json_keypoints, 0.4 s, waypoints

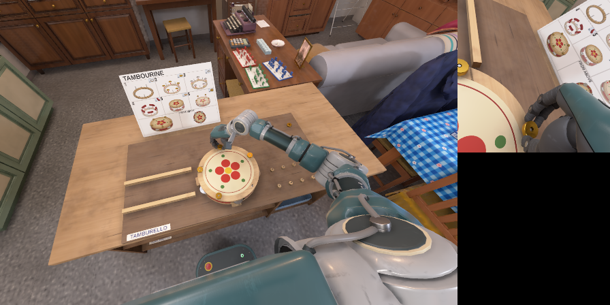R 557 -101 80, -1 -1 -100, 67 74 -1, 17, tips 14 31 124, 24 63 125, 6 63 125, -10 40 57, -22 41 52. Base. Camera 122 -23 723, 52 -14 -84, -27 -96 0
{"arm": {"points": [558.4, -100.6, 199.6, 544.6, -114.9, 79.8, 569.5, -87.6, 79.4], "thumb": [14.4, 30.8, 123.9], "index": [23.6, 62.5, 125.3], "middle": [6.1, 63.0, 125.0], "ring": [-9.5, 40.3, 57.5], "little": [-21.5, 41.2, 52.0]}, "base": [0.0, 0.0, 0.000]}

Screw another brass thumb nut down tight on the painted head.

{"arm": {"points": [557.6, -99.5, 200.1, 546.0, -100.2, 80.2, 567.6, -100.2, 80.0], "thumb": [17.5, 41.4, 121.1], "index": [22.5, 55.8, 123.4], "middle": [6.1, 56.4, 122.7], "ring": [-10.5, 41.5, 56.2], "little": [-21.4, 41.7, 50.9]}, "base": [0.0, 0.1, 0.000]}
